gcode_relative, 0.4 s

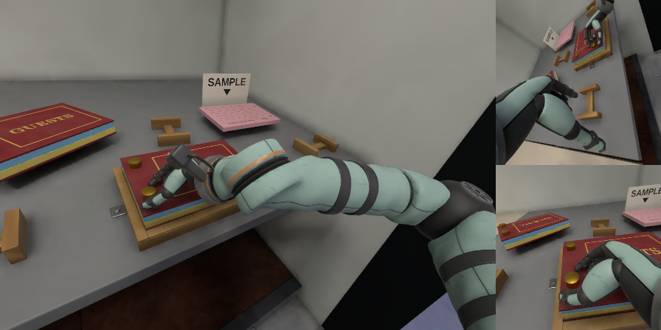R 590 -16 68, 14 75 -65, 98 -19 0, 24, tips 13 13 104, 13 63 106, 6 37 62. L 449 273 173, 0 0 -100, -77 64 0, 53, tips 13 6 105, 13 -85 105, 5 -36 63. Base. Head -22 12. Camera 293 -34 319, 75 -36 -55, -34 -93 15

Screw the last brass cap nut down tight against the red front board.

T1 G91 G1 X3.6 Y0.9 Z-0.2 A-0.2 B-0.1 C33.4 S13.8
T1 M100 (thumb) 1.1 6.2 -1.0
T1 M100 (index) 0.5 -6.9 -2.0
T2 G91 G1 X-0.2 Y-0.6 Z0.2 A0.0 B0.0 C0.0 S53.6
